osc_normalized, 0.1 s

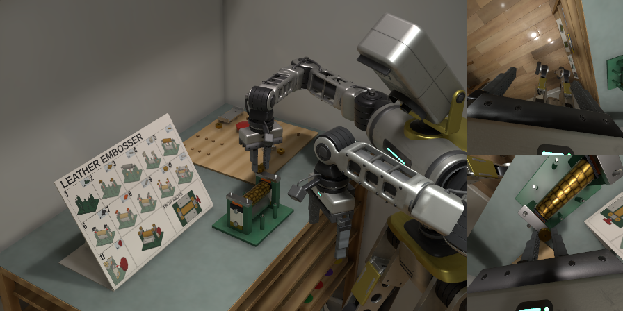R 326 -320 136, 0 0 -100, 100 10 0, 24. L 369 165 264, 0 0 -100, 0 -100 0, 110. Base. Camera 862 1045 1045, -27 -81 -51, -95 32 -1

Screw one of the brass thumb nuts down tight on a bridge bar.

[0.000, 0.000, 0.000, -0.001, 0.000, -0.350, 1.00, 0.000, 0.000, 0.000, 0.000, 0.000, 0.000, -1.00, 0.000, 0.000, 0.000]
